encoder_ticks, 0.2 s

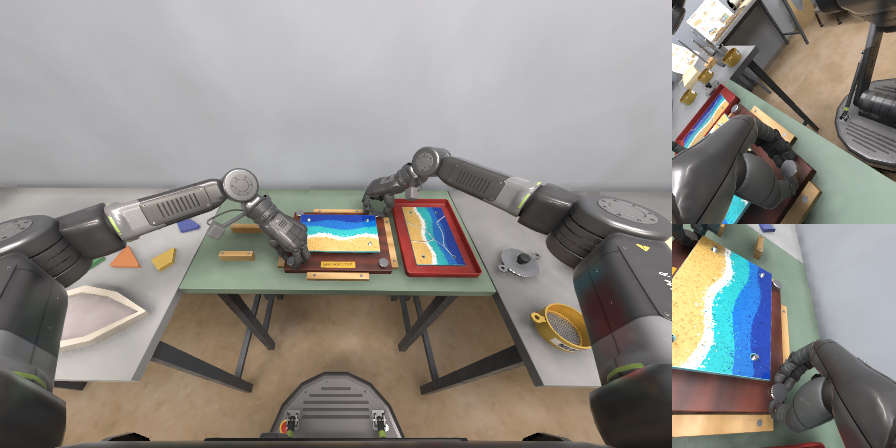R joints 82 35 -88 72 104 -52 -36, 577 -124 36, -1 0 -100, 41 91 0, 19, tips 15 28 124, 24 63 125, 6 61 125, -10 40 63, -21 39 57. L joints 78 43 -86 97 113 -69 -68, 405 113 37, 0 0 -100, 41 91 0, 17, tips 14 -28 124, 24 -60 126, 6 -60 125, -10 -40 61, -20 -39 55. Torso joints 299. Base. Head 0 46. Camera 91 0 528, 66 0 -75, 0 -100 0
2979,2442,1043,2867,3235,1456,1635,19,15,28,124,24,63,125,6,61,125,-10,40,63,-21,39,57,2937,2543,1070,3155,3336,1264,1272,17,14,-28,124,24,-60,126,6,-60,125,-10,-40,61,-20,-39,55,299,0,0,2048,2048,2573

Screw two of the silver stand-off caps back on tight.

3020,2450,1029,2884,3254,1442,1648,3,16,39,121,23,56,123,6,57,123,-10,40,61,-20,40,54,2975,2551,1069,3171,3359,1252,1297,2,17,-43,120,22,-50,123,5,-55,123,-10,-40,59,-21,-39,53,298,0,0,2048,2048,2573
